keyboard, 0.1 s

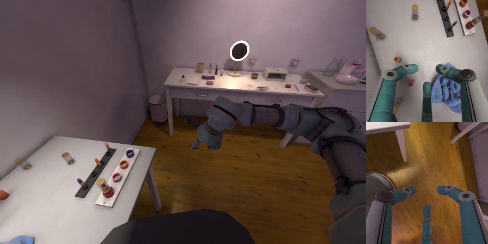R 83 436 394, -12 92 38, 83 -11 54, 49, tips 0 -33 146, 28 16 146, -28 17 146. L -627 392 154, 29 91 31, 95 -32 5, 43, tips 0 29 147, 25 -15 147, -26 -15 147. Base. Camera 586, 0 63 77, 100 0 0

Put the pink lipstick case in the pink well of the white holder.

L> a10 f10 s5 k2 q3 j1 x1
